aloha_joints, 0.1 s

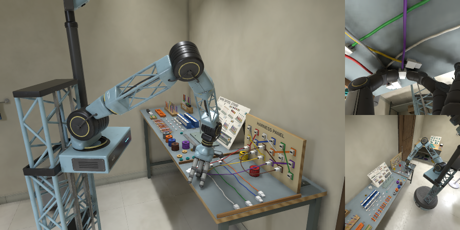R joints 9 56 41 114 -44 42 158, 530 236 9, -25 0 -97, -13 -99 3, 16, tips 0 -21 158, 30 125 157, 0 19 160, -30 125 157. Torso joints 566. Base. Camera 555 -997 719, -12 95 -29, 99 11 -4
[0.153, 0.984, 0.712, 1.984, -0.767, 0.737, 2.753, 0.10, 0.000, -0.021, 0.158, 0.030, 0.125, 0.157, 0.000, 0.019, 0.160, -0.030, 0.125, 0.157, 0.566, 0.000, 0.000, 0.000]

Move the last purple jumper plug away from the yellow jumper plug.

[0.150, 0.985, 0.710, 1.983, -0.768, 0.738, 2.754, 0.08, 0.000, -0.018, 0.158, 0.030, 0.125, 0.156, 0.000, 0.016, 0.160, -0.030, 0.125, 0.157, 0.566, 0.000, 0.000, 0.000]
